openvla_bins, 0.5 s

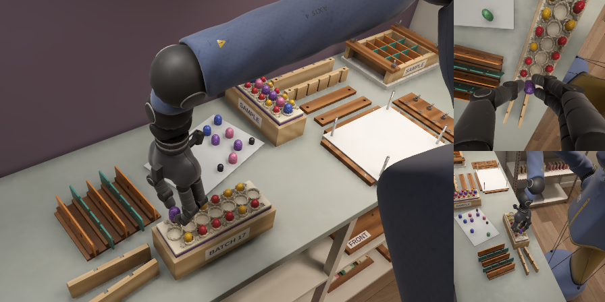R -104 115 890, -4 71 70, 78 46 -43, 14, tips 0 -20 176, 15 13 176, -15 20 178. Camera 866, 4 -72 -69

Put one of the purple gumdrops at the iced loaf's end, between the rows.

126 144 132 127 127 128 1 128 128 128 128 128 128 128 127 128
